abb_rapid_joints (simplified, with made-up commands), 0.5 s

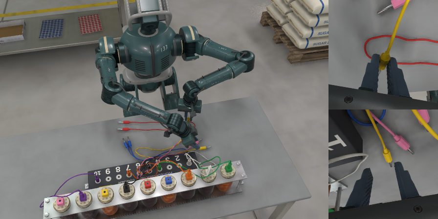R joints 98 2 -109 63 123 -51 145, 537 126 891, 4 50 -86, -100 7 0, 36. L joints 101 41 -101 119 95 -82 58, 382 131 890, 0 0 -100, -33 -94 0, 14. Torso joints 319. Base. Camera 1271 -176 2050, -64 13 -76, 21 98 -1
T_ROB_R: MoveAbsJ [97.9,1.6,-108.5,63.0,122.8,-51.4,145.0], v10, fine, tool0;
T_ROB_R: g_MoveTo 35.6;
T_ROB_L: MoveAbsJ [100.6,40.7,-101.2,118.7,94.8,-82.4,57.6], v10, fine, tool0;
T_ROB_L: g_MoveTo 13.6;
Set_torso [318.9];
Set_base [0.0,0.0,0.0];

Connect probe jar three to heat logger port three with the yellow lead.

T_ROB_R: MoveAbsJ [90.8,-4.9,-108.2,54.8,120.7,-50.7,139.8], v150, fine, tool0;
T_ROB_L: g_MoveTo 0.0;
Set_base [0.1,0.1,0.0];
